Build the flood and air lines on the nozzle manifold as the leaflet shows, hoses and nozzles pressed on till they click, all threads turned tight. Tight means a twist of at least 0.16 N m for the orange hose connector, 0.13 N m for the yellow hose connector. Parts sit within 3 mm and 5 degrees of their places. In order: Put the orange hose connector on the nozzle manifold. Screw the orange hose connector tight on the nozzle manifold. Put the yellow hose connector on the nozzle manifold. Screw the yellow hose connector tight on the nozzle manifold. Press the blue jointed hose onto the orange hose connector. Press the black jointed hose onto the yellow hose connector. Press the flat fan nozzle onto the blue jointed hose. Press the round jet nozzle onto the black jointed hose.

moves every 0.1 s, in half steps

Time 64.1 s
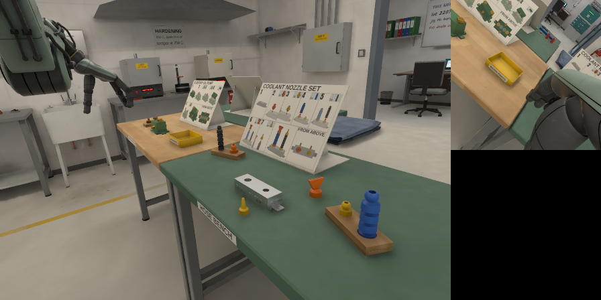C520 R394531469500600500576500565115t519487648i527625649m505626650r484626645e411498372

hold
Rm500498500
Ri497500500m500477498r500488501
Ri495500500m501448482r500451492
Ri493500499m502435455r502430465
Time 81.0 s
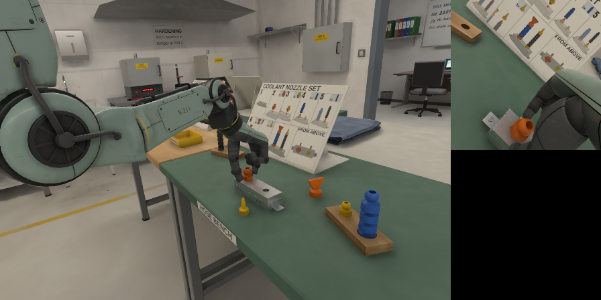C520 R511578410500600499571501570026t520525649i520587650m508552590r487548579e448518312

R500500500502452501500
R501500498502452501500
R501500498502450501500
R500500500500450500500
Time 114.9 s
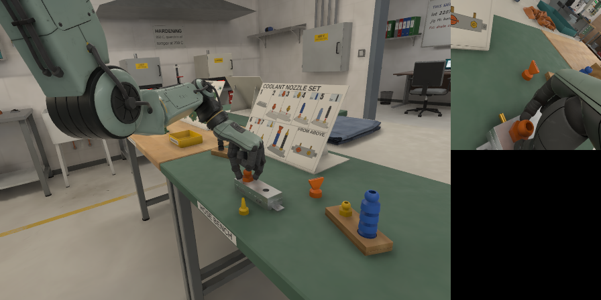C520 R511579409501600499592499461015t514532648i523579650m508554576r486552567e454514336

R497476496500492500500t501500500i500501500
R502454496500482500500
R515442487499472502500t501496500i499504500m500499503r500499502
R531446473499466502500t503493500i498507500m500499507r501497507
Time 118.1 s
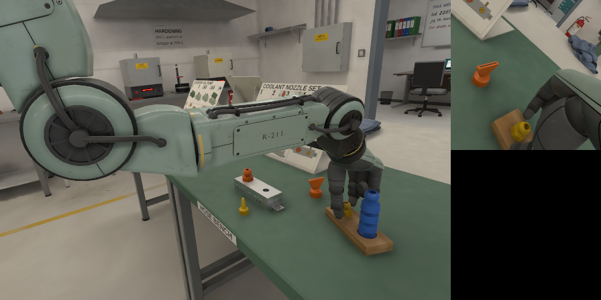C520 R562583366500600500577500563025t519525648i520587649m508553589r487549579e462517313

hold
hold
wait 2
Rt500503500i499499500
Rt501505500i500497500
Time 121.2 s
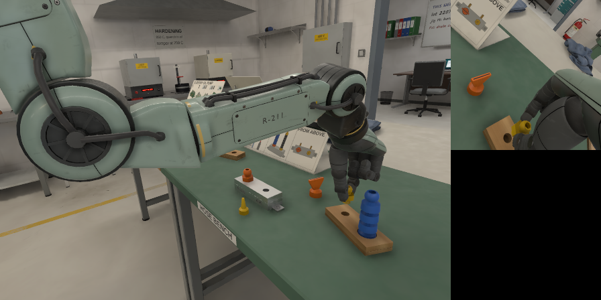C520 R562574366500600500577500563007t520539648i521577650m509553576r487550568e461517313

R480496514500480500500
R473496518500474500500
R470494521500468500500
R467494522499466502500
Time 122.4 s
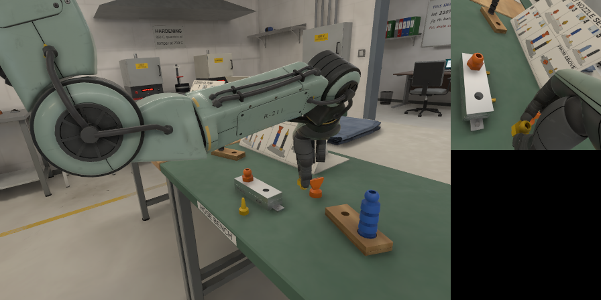C520 R542570380500600500516500599007t520539648i521577650m508554576r486552568e463517315

R467494522502466501500
R467494522499466502500
R467494522499466502500
R467496522499466502500
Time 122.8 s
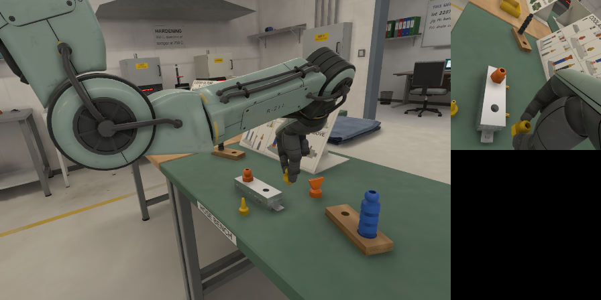C520 R534569385500600500489500599007t520539648i521577650m508554576r486552568e465516317

R467494522501466503500
R467494522502466501500
R467494522500466500500
R471494519499470502500
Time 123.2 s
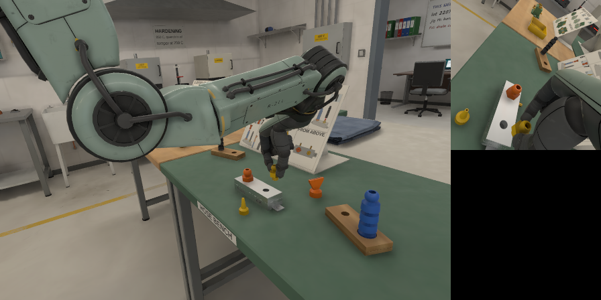C520 R527568390501600500463500593007t520539648i521577650m508554576r486552568e468515321

R476494517499474502500
R482498514499480502500
R488498507502488501500
R494498504502494501500
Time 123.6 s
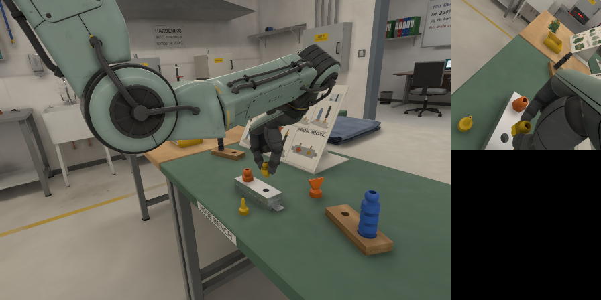C520 R523567393500600500450500587007t520539648i521577650m508554576r486552568e470514323

hold
hold
hold
R500526500
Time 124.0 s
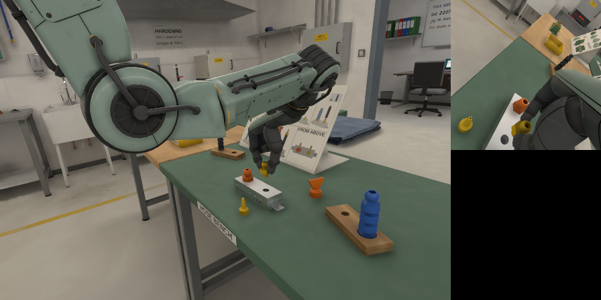C520 R522567393500600500448500586007t520539648i521577650m508554576r486552568e470514323

R500550500500502500500
R499550497
R501538498t503517495
R500524500
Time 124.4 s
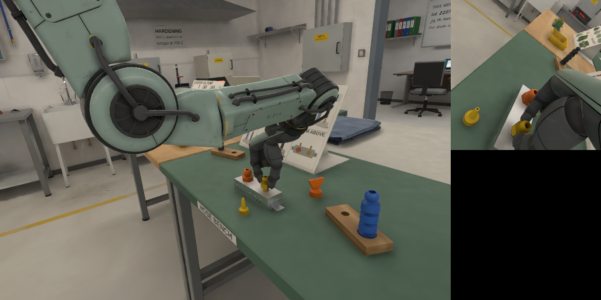C520 R522577393499600500449500586007t520539648i521577650m508554576r486552568e470514323

R500514500
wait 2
R500504500
hold
R500504500498502499500
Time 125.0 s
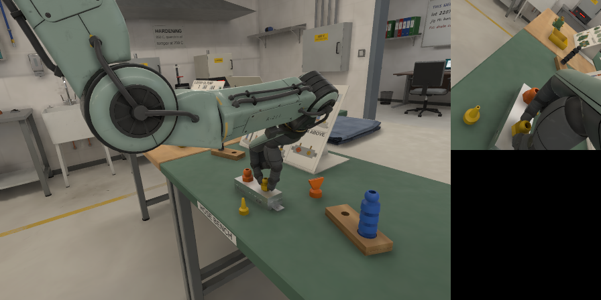C520 R522578393500600500449500586007t520538648i521577650m508554576r486552568e470514323

R500502500498514499500
R500500500500530500500
R498502499500554500500
R499502497500572500500
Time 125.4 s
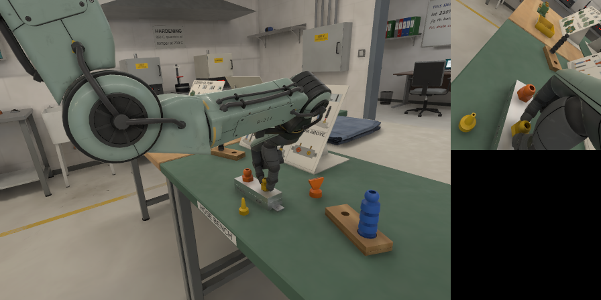C520 R522578393500600499471501596008t520538648i521576650m508554576r486552568e464516319

R499500497500574500500
R498502499501570498500
R498502499501566498500
R498500499501560498500
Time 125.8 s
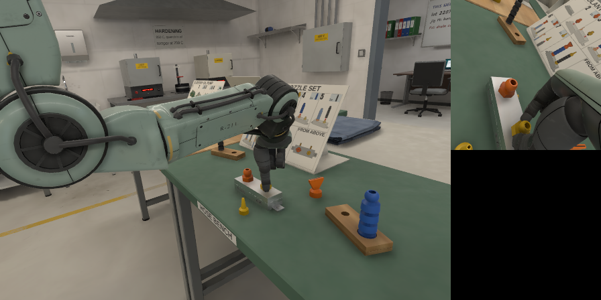C520 R522578392499600499524501597007t520538648i521576650m508554576r486552568e451518312

R500502500501554498500
R500502500501552498500
R498502499501550498500
R500502500498548499500
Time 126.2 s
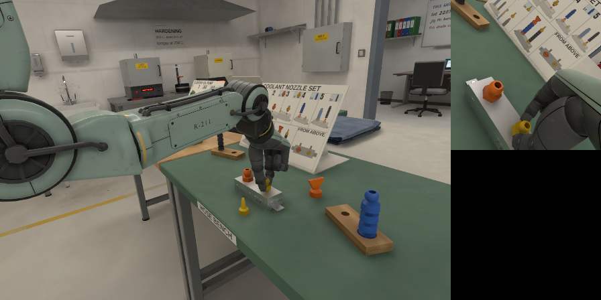C520 R522578392500600500560500580008t520538648i521576650m508554576r486552568e445519307

R500502500498548499500
R500502500501548498500
R500502500501548498500
R500502500500550500500
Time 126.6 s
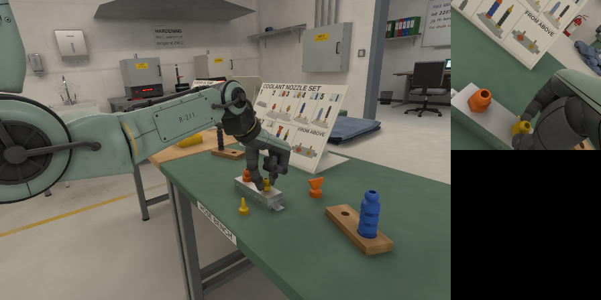C520 R522578392500600500585500552008t520538648i522576650m508554576r486552568e444519306

R500502500498552499500
R500502500498554499500
R500502500500556500500
R500502500499560502500
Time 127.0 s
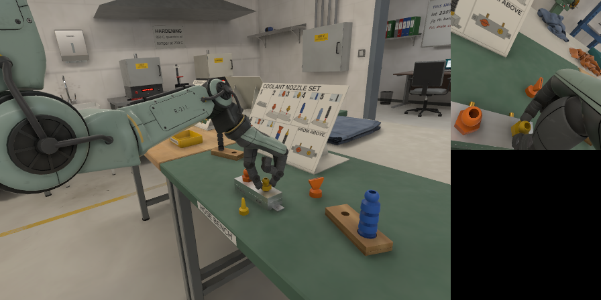C520 R522578392500600500598500519008t520538648i522576650m508554576r486552568e447519310

R500502500497566501500
R500502500497570501500
R500502500497576501500
R502502501497582501500
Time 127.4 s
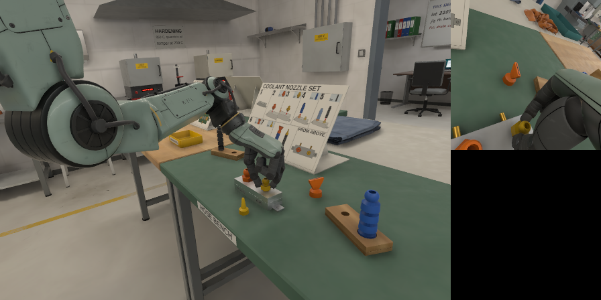C520 R521578392500600501592500461008t520538648i522576650m508554576r486552568e453517323

R502502501497586501500
R502502501499588502500
R502502501499578502500
R502502501498564504500
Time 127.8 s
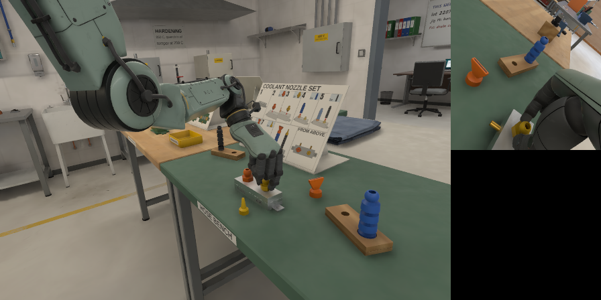C520 R521578393501600501551500414008t519538648i521576650m509554576r486552568e462511341

R500500500498542504500
hold
R501502498499504502500
hold
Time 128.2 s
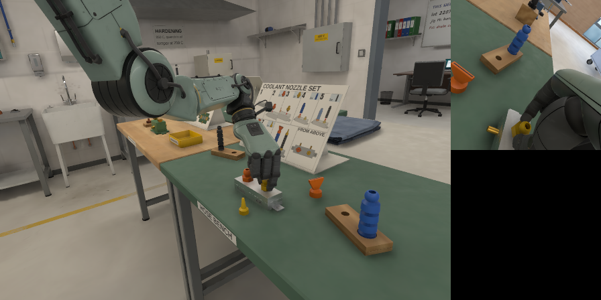C520 R521578393500600500533500406008t519538648i521576650m509554576r486552568e466508346

Rt504516495i502485495
R500502500499498502500t502507498i501493498
Rt499500500i500501500
R503500499500496500500t499500500
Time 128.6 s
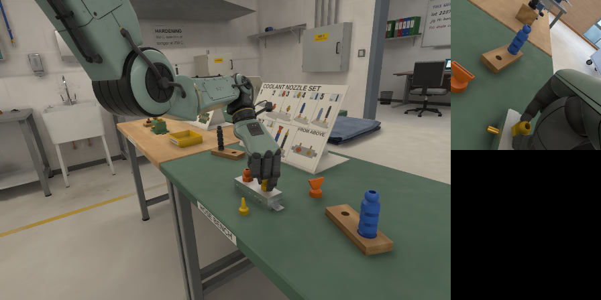C520 R521578393500600500534500406009t519537648i521576650m509554576r486552568e466508346

R503500499500494500500t500499500
R503500499500474500500i500501500
R501500498500446500500t501499500i500502500
R498500499500428500500t500494500i499506500m500499502r500499502
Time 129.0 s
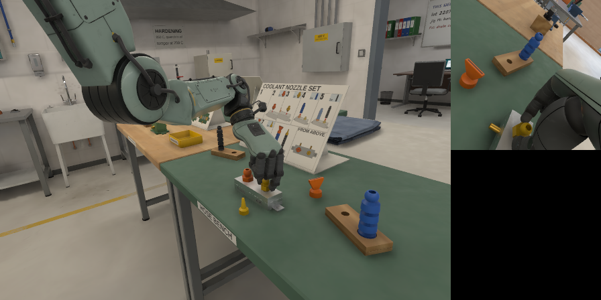C520 R522578393499600500554500416012t519535649i521578650m509554576r486552568e462511341

R498500499501418498500t500491500i499506500m500499507r500498506
R498500499501414498500t500491499m500498509
R500500500503416499500t500497500i499502500m500499509r500499506
R500500500503418499500m499500507r501499506
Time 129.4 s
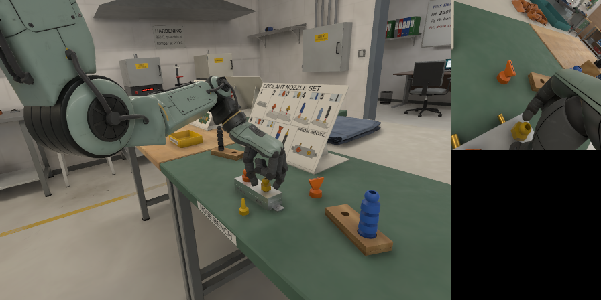C520 R522578393499600499593500464023t519526648i520584650m509552584r486550574e453517324

R500500500501424498500t500502500m499500503r501499505
R500500500503434499500m500500503r500499504
R500500500503438499500t500501500m500501502r500499502
R500500500503440499500
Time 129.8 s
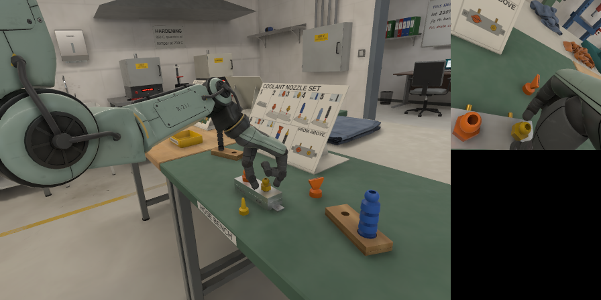C520 R522578393500600499599500517021t519528648i520585650m508552589r486549579e447518311

R500500500502446501500
R500498500502450501500
R499498502503450499500
R500502500502452501500
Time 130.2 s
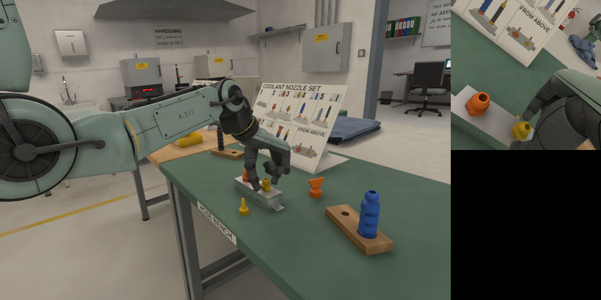C520 R522578393500600499584501555022t519528649i520585650m508553589r487548580e444519307

R500500500502452501500
R502498501503452499500
R500500500500452500500
R500500500500452500500
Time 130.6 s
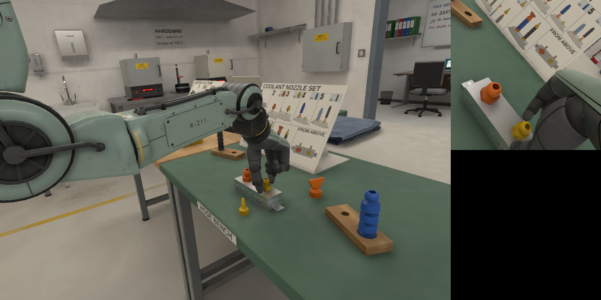C520 R522578393500600499558500581021t519528649i520585650m508553589r487548580e445519307

R501500498502448501500
R503500499499446502500
R502500501499444502500
R500500500500442500500
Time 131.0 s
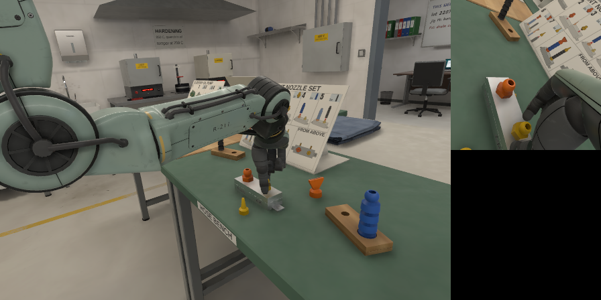C520 R522578393500600500520500598021t519528649i520585650m508553589r487548580e451518312

R500500500499436502500
R500500500499430502500
R503500499499424502500
R501500498499416502500
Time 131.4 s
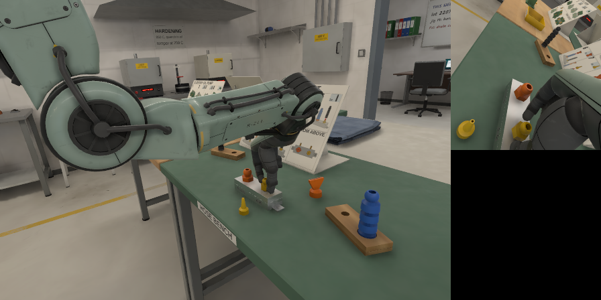C520 R522578393501600500468500595021t519528649i520585650m508553589r487548580e464516319

R502500501499410502500
R500500500497410501500
R500498500497408501500
R500498500496416503500
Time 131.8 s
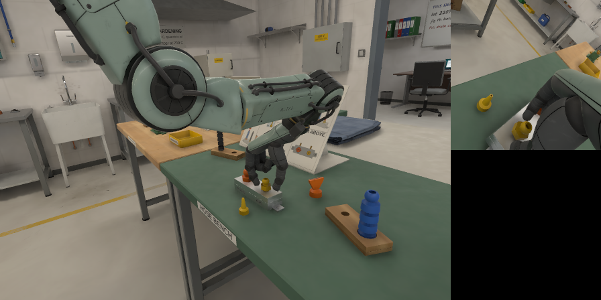C520 R522578393501600501415500552021t519528649i520585650m508553589r487548580e481509332

R500498500497430501500
R498500499497454501500
R498498499497480501500
hold
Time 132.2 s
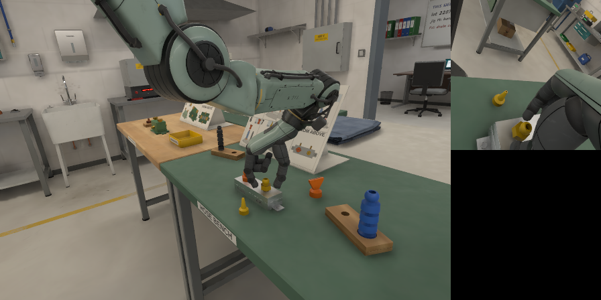C520 R522578393500600501402499519021t519528649i520585650m508553589r487548580e487503340

R500500500498500499500
hold
hold
R502500501500498500500t500504500i500496500
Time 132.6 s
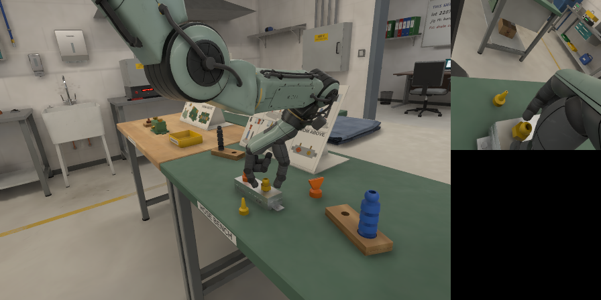C520 R522578393500600500402500518021t519528649i520585650m508553589r487548580e487503340

R503502499500494500500t500505500i500495500
R501502498500492500500i500495500
Rt500504500i501495500
Rt500504500i501495500
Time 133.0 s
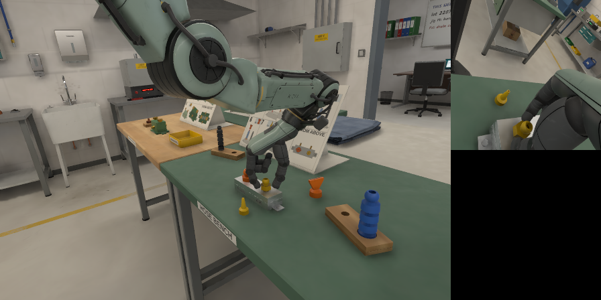C520 R522579393500600500401500514015t520532649i520580650m508553590r487548580e488502341

R500500500500498500500t500504500i501495500
Rt500504500i499500500
Rt500504500
R500500500500516500500t500503499i501494498
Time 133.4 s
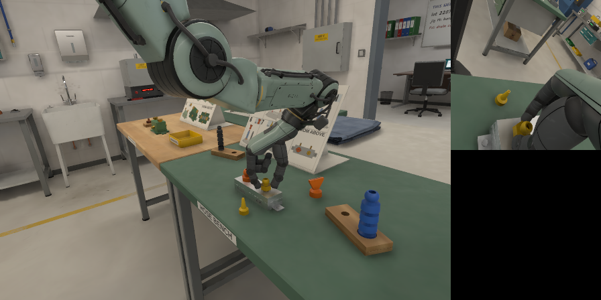C520 R522579393500600500401500513010t520537649i520579651m508553590r487548580e488502342

R500500500500542500500t500510497i502486496m500500497r500500497
R500500500500564500500t501516495i503479494m500499496r500500496
R500500500501582498500t502518494i503480494
R500500500501592498500m500500496r500500496
